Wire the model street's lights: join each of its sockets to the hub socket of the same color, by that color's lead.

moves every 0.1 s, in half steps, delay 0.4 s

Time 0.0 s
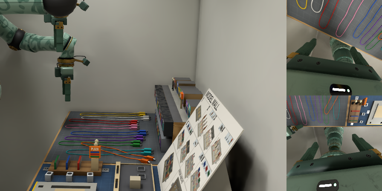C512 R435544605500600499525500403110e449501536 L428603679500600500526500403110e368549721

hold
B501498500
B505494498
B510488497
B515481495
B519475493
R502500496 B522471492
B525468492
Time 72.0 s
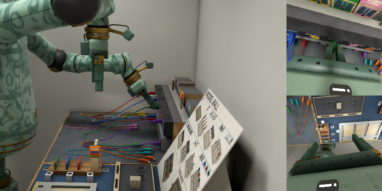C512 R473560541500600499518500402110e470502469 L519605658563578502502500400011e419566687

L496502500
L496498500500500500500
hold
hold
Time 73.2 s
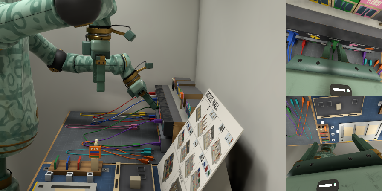C512 R474560541499600499518500402110e470502469 L519605659564577501502500400022e418566688

L483486498
L467474496
L454470485500504500500
L450476467500508500500
L464486435500514500500
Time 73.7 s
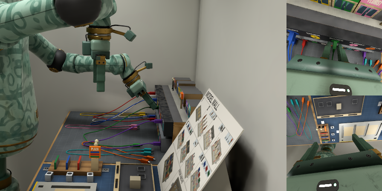C512 R474560541499600499518500402110e470502469 L519605659564577501502500400022e417566688

L481496409500516500500
L492500396500518500500
L493500393500518500500
L493498393500518500500
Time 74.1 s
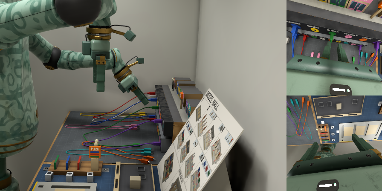C512 R474560541499600499518500402110e470502469 L509600654564577499499500400022e413564692

L493498393500518500500
L491500394500518500500
L491500394498518501500e538516450
L492500396498518501500e540514449
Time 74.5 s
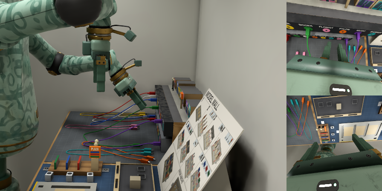C512 R474560541499600499518500402110e470502469 L507599630564577490484500401022e419570683

L492500396500518500500e538514443
L491504398500520500500e532512444
L494510404500524500500
L500538421500522500500
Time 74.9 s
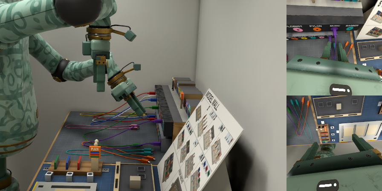C512 R474560541500600499518500402110e470502469 L506599611562577483473500404022e425573675

L505562441500518500500
L507574468500514500500
L507570489497512499500
L505552501497508499500
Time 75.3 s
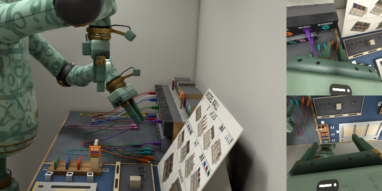C512 R474560541500600499518500402110e470502469 L505601590559577474459500409022e432576664

L503534505500506500500
L502516503
L501506502
hold
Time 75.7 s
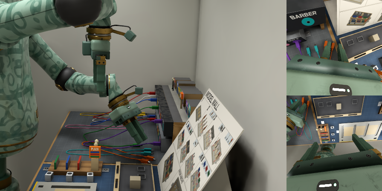C512 R474560541499600499518500402110e470502469 L507616584556577468450500413022e432579659

hold
hold
L502520496
L503538494
L504544491
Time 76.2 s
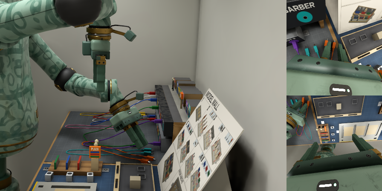C512 R474560541499600499518500402110e470502469 L507619584555577467449500414022e431579659

L503538494499498498500
L502534496
L501526497
L502514499
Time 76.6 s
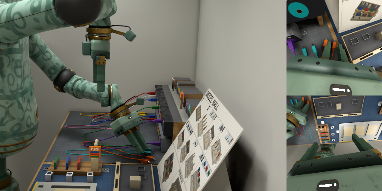C512 R474560541499600499518500402110e470502469 L508624583555577467449500414022e431580658

hold
hold
L500500500500500500478
hold
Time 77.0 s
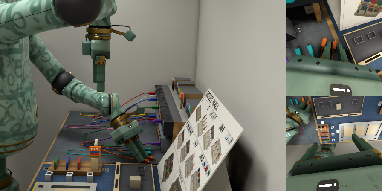C512 R474560541499600499518500402110e470502469 L508630582556576467450500414022e430582655

hold
hold
hold
hold
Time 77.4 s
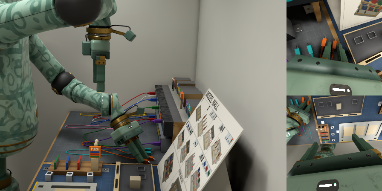C512 R474560541499600499518500402110e470502469 L508630582556576467449500414011e430582655

L498480501
L496454500
L496424500500496500500e514484512
L496406500501490502500e519482509
L497396506501486502500
L497396518500486500500
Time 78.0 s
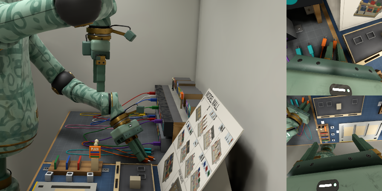C512 R474560541499600499518500402110e470502469 L508628582556576467450500414011e430582655

L493420551500482500500
L488450583500478500500
L485480601500478500500
L485496609500482500500
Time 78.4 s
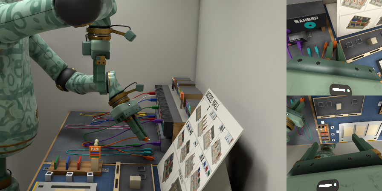C512 R474560541499600500518500402110e470502469 L507609583557577471456500410011e433579657

L485504613500482500500
L484504611500484500500
L482504612500484500500e447472573
L483504610500484500500
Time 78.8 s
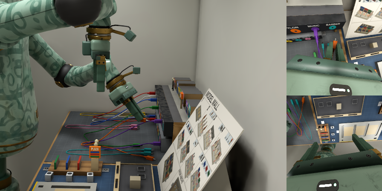C512 R474560541499600500518500402110e470502469 L505600600561576480469500405011e430577665

L484504611501484502500
L486504610501484502500
L484504611500484500500
L484504611502482499500
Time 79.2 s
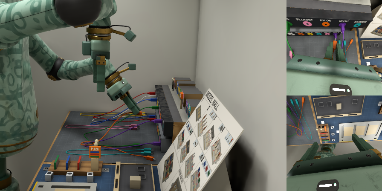C512 R474560541499600500518500402110e470502469 L502601624563576487480499402011e419573681

L484502611502482499500
L489508604500484500500
L508532577500488500500
L531558542500492500500
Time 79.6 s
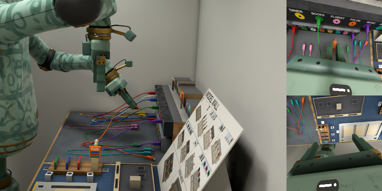C512 R474560541499600500518500402110e470502469 L499602647564577494491499400011e407566693

L546572515
L550570498
L540550477
L527530459
